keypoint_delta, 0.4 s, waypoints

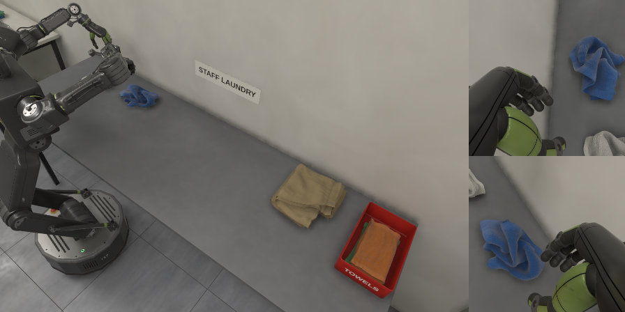R -514 970 1408, -1 100 1, 14 0 99, 44, tips 15 17 124, 21 76 125, 4 77 125, -13 77 121, -28 78 109. L -698 967 1673, 1 100 1, -99 1 14, 43, tips 15 -18 124, 21 -76 126, 4 -76 125, -13 -76 122, -28 -78 109. Base. Camera 1235, 4 74 67, 100 -6 0

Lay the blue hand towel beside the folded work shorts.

R432603573523506583549467559t500500500i500500500m500500500r500500500l500500500 L500500500505500499496500500t500500500m500499500r500500500 B500500500
